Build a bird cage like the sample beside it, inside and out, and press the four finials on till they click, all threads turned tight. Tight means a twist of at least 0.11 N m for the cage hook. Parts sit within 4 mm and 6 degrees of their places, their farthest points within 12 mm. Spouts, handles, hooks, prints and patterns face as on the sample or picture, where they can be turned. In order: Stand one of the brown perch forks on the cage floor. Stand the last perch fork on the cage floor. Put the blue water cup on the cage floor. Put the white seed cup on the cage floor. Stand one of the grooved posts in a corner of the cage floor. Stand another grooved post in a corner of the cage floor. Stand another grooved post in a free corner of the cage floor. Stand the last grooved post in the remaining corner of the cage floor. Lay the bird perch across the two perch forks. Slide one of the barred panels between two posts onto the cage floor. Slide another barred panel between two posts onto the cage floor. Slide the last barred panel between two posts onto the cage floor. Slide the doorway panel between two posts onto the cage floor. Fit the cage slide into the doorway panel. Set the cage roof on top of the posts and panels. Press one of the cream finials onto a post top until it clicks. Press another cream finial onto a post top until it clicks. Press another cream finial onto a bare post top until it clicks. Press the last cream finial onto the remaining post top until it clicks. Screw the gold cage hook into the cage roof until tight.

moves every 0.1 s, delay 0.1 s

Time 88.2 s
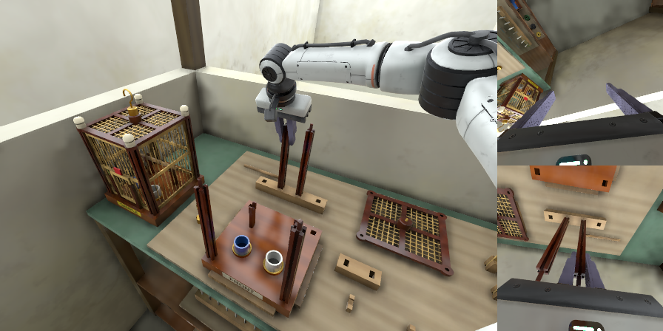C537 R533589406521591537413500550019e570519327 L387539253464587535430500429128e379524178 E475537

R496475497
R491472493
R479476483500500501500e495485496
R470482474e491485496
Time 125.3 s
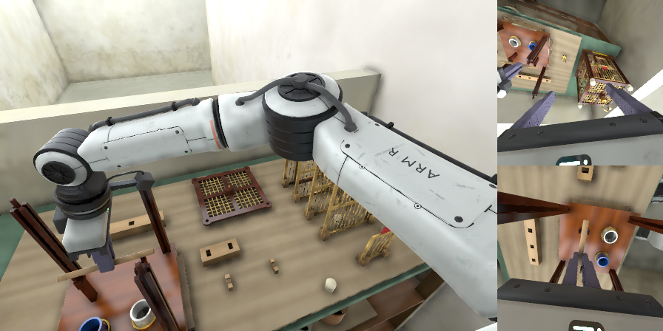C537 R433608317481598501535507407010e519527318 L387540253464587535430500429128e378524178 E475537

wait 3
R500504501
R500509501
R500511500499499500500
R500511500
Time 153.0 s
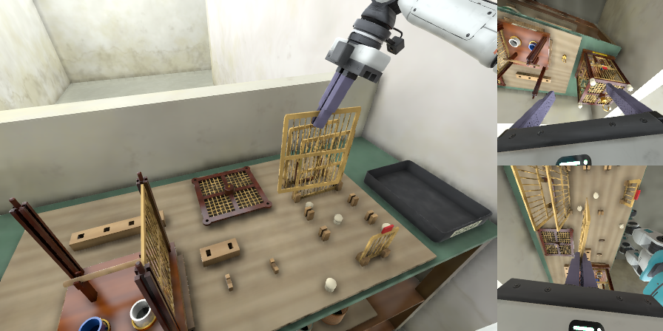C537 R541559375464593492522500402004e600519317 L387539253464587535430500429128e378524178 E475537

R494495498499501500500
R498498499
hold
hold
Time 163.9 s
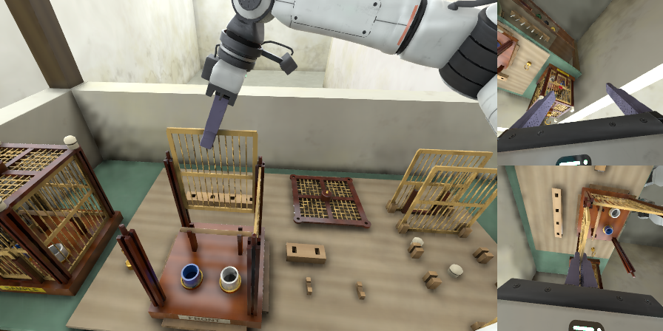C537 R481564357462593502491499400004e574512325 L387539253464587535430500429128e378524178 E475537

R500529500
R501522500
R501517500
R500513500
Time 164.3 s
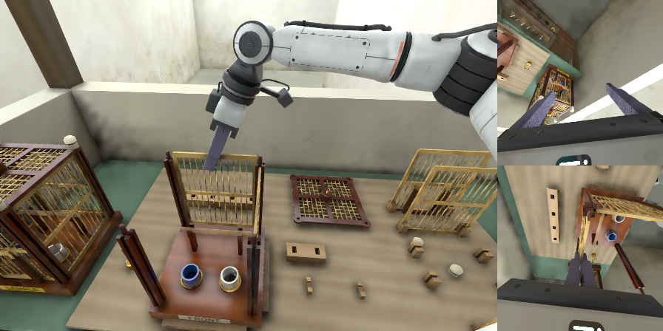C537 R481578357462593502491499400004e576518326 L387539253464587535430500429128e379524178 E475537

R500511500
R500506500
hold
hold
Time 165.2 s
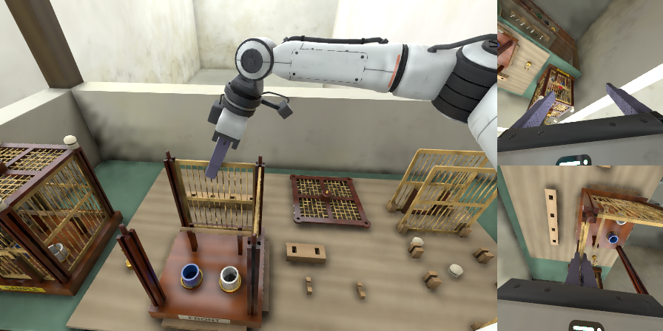C537 R482582357462592502491499400006e577520327 L387539253464587535430500429128e378524178 E475537

hold
hold
hold
hold
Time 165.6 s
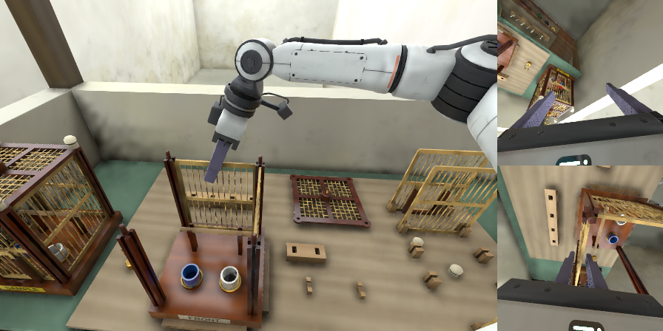C537 R482582357462593502491499400028e576520327 L387539253464587535430500429128e378524178 E475537

R500491500
R500480500e498489498
R500471500500503500500e499484496
R500466501500508499500
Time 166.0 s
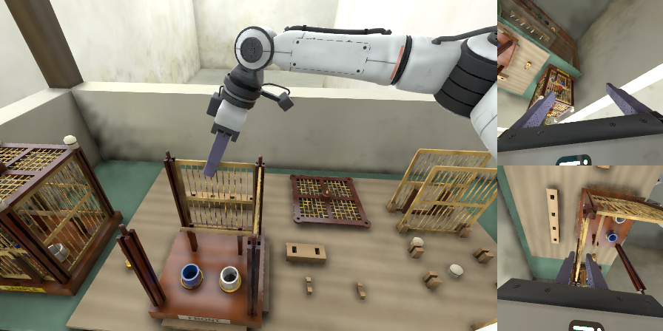C537 R482577357462593502491499400028e576518326 L387539253464587535430500429128e378524178 E475537

R502460502500512500500
R506455502500515500500
R511453503500517500500e503475490
R516454505500518500514e505475488
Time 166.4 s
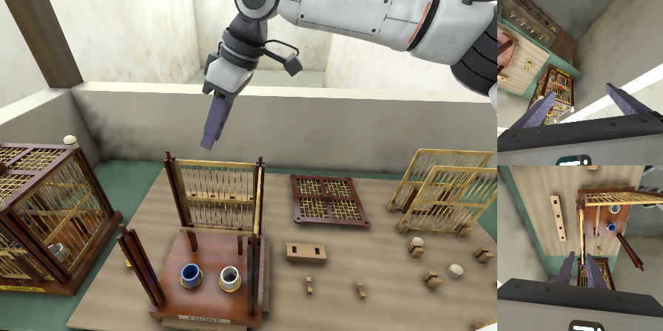C537 R483558358464593510471499404028e576510324 L387539253464587535430500429128e378524178 E475537

R523458506500517499500
R528461507500517499500
R532463508500518500500
R534465508500518500500
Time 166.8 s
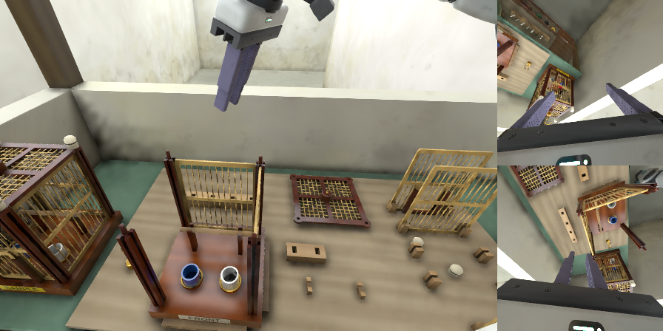C537 R494539361468593519446499416038e580501319 L387539253464587535430500429128e379524178 E475537

R536466509500517500500e513486487
R537468509500517499500
R537471508500517499500
R535473508500516500500
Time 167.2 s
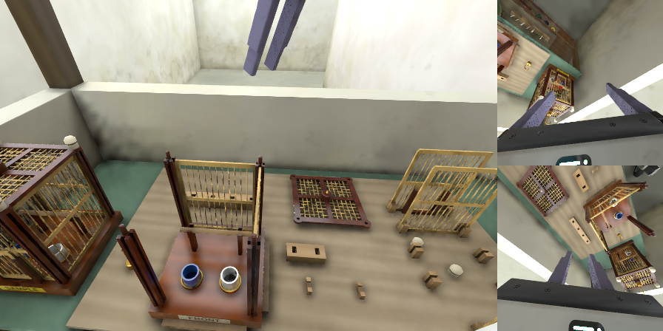C537 R510524365475593527425499433042e586495313 L387539253464587535430500429128e378524178 E475537

R530477507500513500500
R524482505500510499500
R516488504500507499500
R510492502500505499500
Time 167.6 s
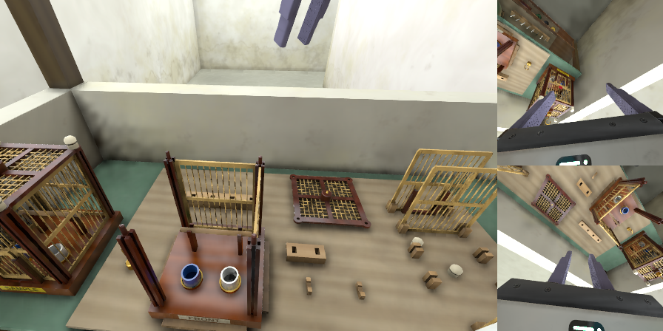C537 R523515367480593531414499448042e589493310 L387539253464587535430500429128e378524178 E475537

R505496501
hold
hold
B500500499
B500500489
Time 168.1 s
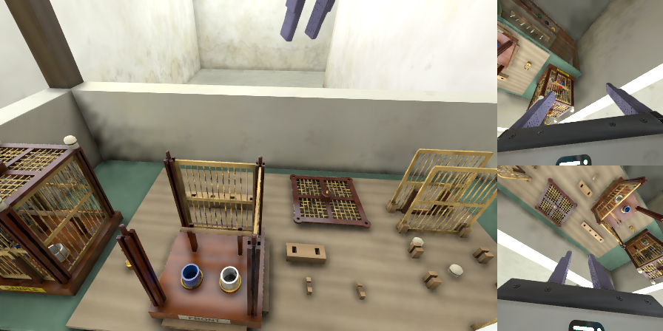C537 R525513368482593532413500451042e588492309 L387539253464587535430500429128e379524178 E475537

B500500472
R502500500 L501500501 B500500457
B500500451
B500500456
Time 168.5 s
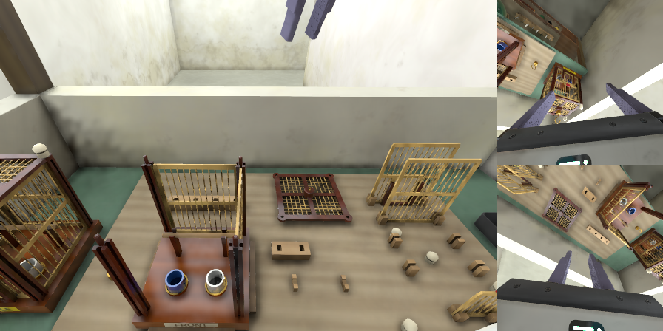C537 R525513368482593532413500451042e587492311 L388539253464587535430500429128e379524175 E475537

B500500471
B500500489
R498500500 L499500499
hold
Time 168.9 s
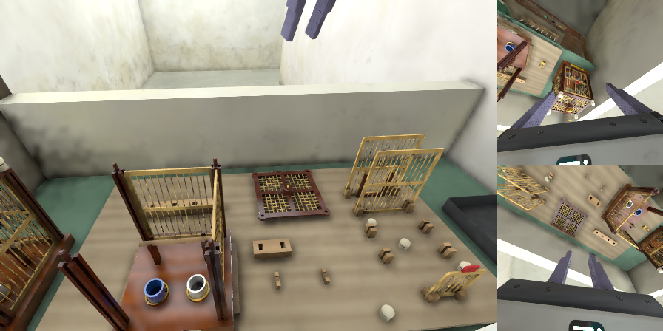C537 R525513368481593532413499451042e589492309 L388539253464587535430500429128e378524178 E475537

hold
hold
R504503503500503500500
R507507507500506500500
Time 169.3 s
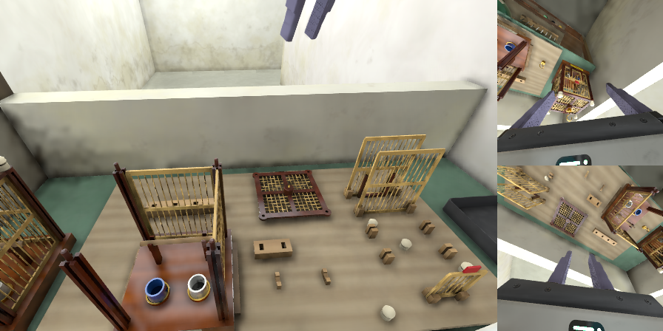C537 R525513368482593532413500452042e588492309 L388539253464587535430500429128e378524178 E475537

R512511512500510500500
R517515516500513500500
R521518520500516500500
R523519522500517500500
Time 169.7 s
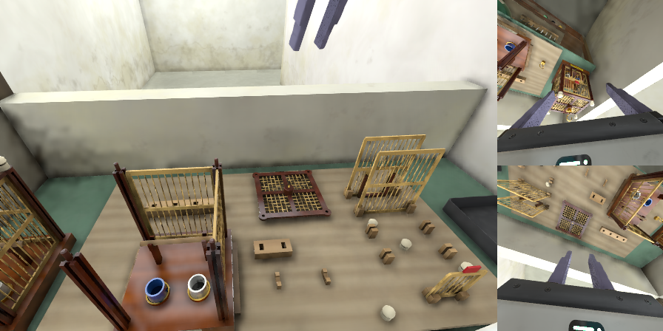C537 R531519374488593535406500467042e590494310 L388539253464587535430500429128e378524178 E475537

R523520521500518500500
R524520520500518500500e504505501
R525520519500518500500e504504501
R527519518501518500500
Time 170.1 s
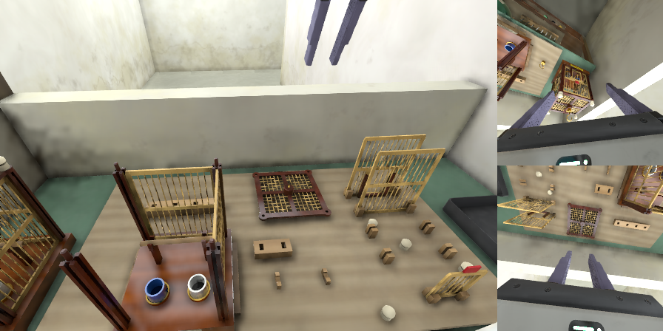C537 R542528383497593537400499494042e592497311 L388539253464587535430500429128e378524178 E475537

R528520516501518500500
R528520514500518500500
R529519513500518499500
R530519511500519499500
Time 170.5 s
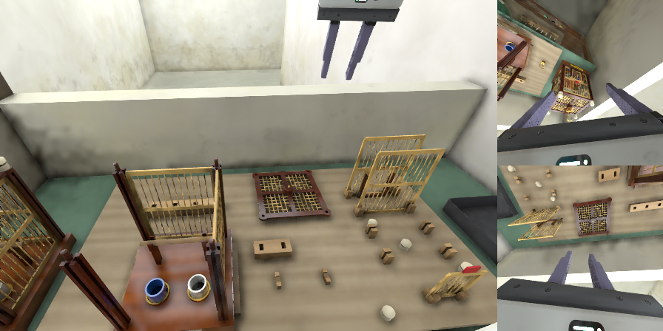C537 R554537390508593536403499523042e594501312 L387539253464587535430500429128e378524178 E475537

R531519509500518500500e505505500
R532519507500518500500
R533518505500518500500
R532519504500518500500
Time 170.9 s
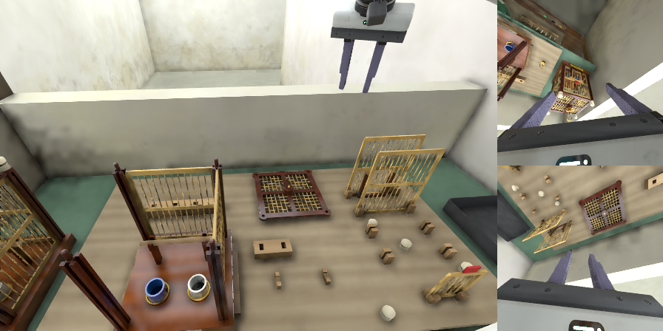C537 R568546394518593532413500549042e597504313 L388539253464587535430500429128e378524178 E475537

R532518502501518499500
R532519499500518499500
R531519496500518500500
R532519495500518500500
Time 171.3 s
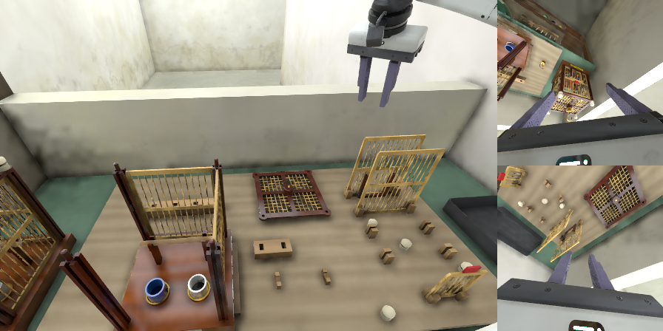C537 R583554394527593526430500572042e600508313 L388539253464587535430500429128e378524178 E475537

R531520493500518500500e509506496
R530520490500518500500
R529519488500518500500
R529519486500518499500
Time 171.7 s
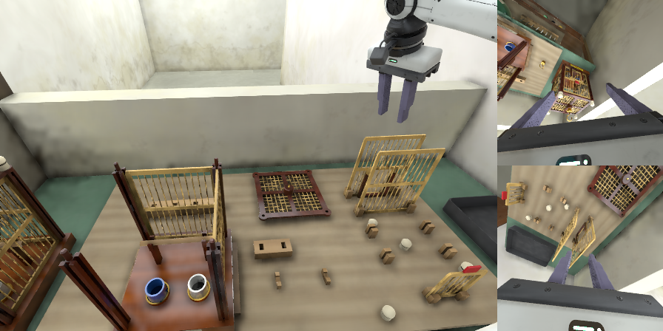C537 R597563391532593517453500588042e604511311 L388539253464587535430500429128e379524178 E475537

R528519486500518499500
R527519486500517500500
R524517486500515500500
R520514488500513500500
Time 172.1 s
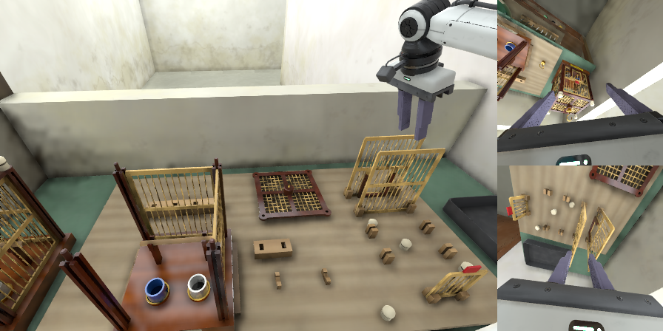C537 R609571384536593508479500598042e610516309 L388539253464587535430500429128e379524178 E475537

R515510492500509500500
R509507495500506500500
R504503498
hold
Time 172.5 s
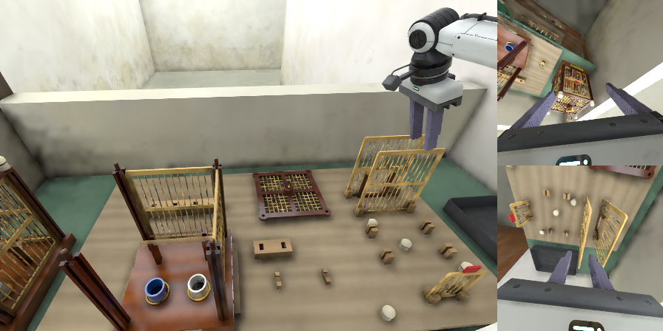C537 R615575381537593503491500600042e613519308 L388539253464587535430500429128e378524178 E475537

R500500500
R500500500
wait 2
R499506500
R499514500
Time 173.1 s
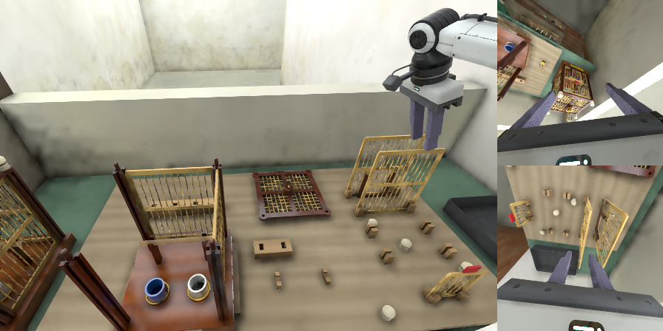C537 R615576381537593504491500600042e613519308 L388539253464587535430500429128e378524178 E475537

R500521500
R500524499
R500522500
R500518500
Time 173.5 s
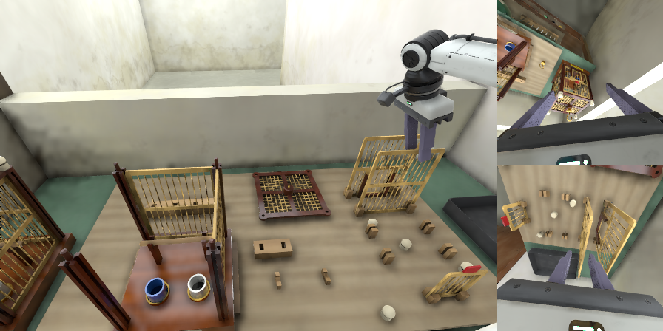C537 R615585381537593503491500600042e613522308 L388539253464587535430500429128e378524178 E475537

R499513500
R500509500
R500504500500500500500
hold
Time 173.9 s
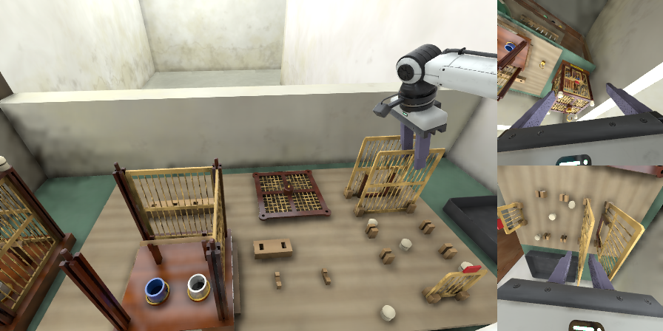C537 R615590381537593503491500600042e614524308 L388539253464587535430500429128e378524178 E475537

R500500500500500500460
R500500500500500500460
R500500500500500500460
hold
R500500500500500500464
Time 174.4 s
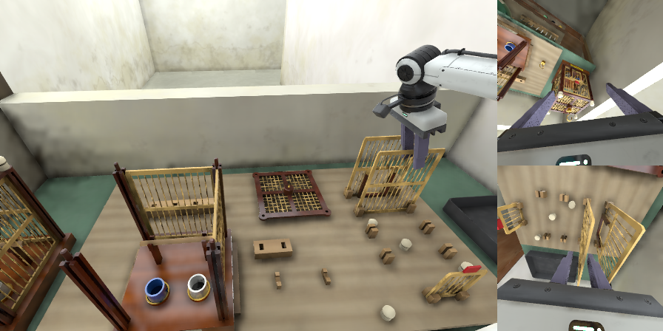C537 R615590381537593503491500600025e614524308 L388539253464587535430500429128e378524178 E475537

hold
hold
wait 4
R500491500
R499481499
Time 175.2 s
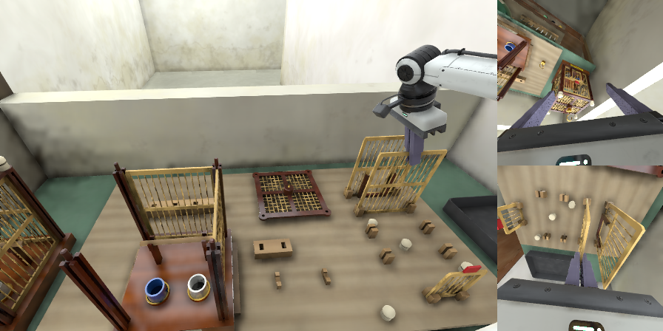C537 R615590381537593503491500600004e614524308 L388539253464587535430500429128e378524178 E475537

R494472498500498500500
R488468495500496500500
R476469489500492499500
R464472483499488500500
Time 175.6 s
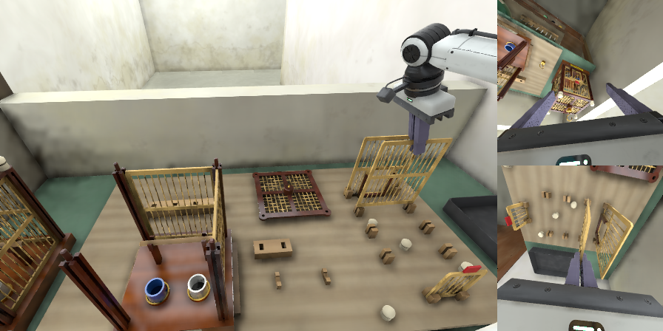C537 R612579380537593505488500599004e614522307 L387539253464587535430500429128e378524178 E475537

R459474481499488500500
R459475481499488500500
R459475481499487500500
R458474481499487501500
